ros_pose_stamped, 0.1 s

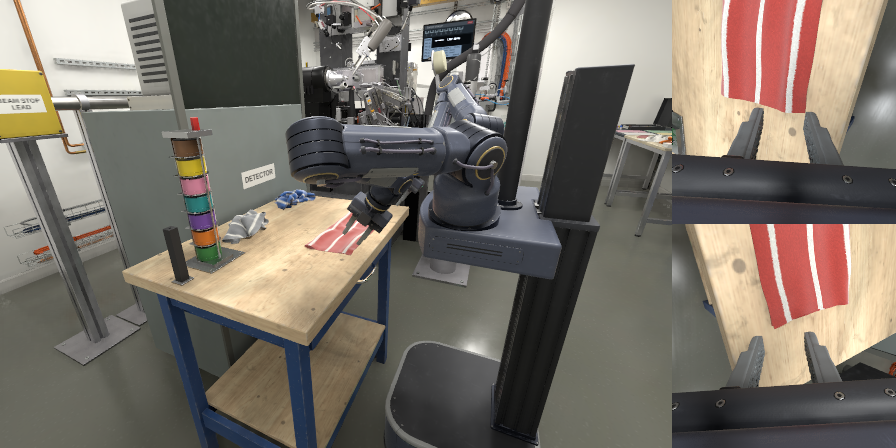R 337 -228 884, 54 7 -84, 84 -5 54, 40. L 345 154 883, 54 -7 -84, -84 -5 -54, 40. Base. Camera 20 907 1247, 42 -83 -37, -90 -44 -3
right_pose: {position: {x: 0.3372, y: -0.2281, z: 0.8839}, orientation: {x: 0.687, y: 0.669, z: 0.227, w: 0.170}}
right_gripper: {position: 0.0397}
left_pose: {position: {x: 0.3449, y: 0.1538, z: 0.8835}, orientation: {x: -0.687, y: 0.668, z: -0.231, w: 0.170}}
left_gripper: {position: 0.0399}
base: {forward: 0.0000, left: 0.0000, turn_left: 0.000}

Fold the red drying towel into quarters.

right_pose: {position: {x: 0.3447, y: -0.2226, z: 0.8846}, orientation: {x: 0.670, y: 0.691, z: 0.217, w: 0.162}}
left_pose: {position: {x: 0.3464, y: 0.1477, z: 0.8841}, orientation: {x: -0.703, y: 0.652, z: -0.230, w: 0.168}}
left_gripper: {position: 0.0439}
